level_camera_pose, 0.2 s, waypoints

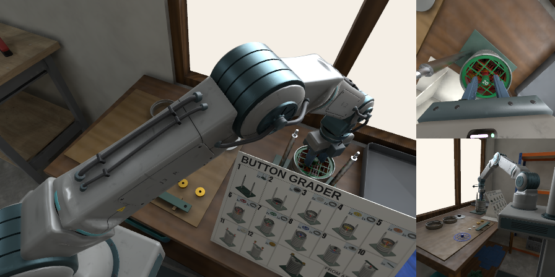R 325 600 404, 0 100 0, 96 0 29, 36. Base. Camera 753, 1 78 63, 100 -2 0
R581650351500600500596500529036 B500500500

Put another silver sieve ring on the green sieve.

R581644351500600500596500529036
